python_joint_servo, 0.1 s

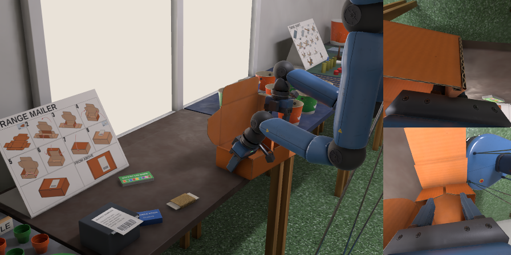R joints -7 3 108 9 -109 -75, 443 -136 858, 1 14 -99, -100 8 1, 62. L joints -19 -6 100 -6 -65 12, 487 97 784, 48 -6 -87, 14 99 0, 13. Torso joints 696. Base. Camera -217 1376 1513, 53 -76 -37, -82 -57 1
right.servo_j([-0.130, 0.049, 1.889, 0.149, -1.909, -1.305])
right.gripper.move(0.062)
left.servo_j([-0.336, -0.107, 1.744, -0.109, -1.139, 0.217])
left.gripper.move(0.013)
torso.move(0.696)
base.move(0.000, 0.000, 0.000)

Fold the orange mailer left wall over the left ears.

right.servo_j([-0.012, -0.007, 1.974, 0.211, -1.941, -1.249])
right.gripper.move(0.021)
left.servo_j([-0.340, -0.113, 1.729, -0.116, -1.105, 0.229])
left.gripper.move(0.004)
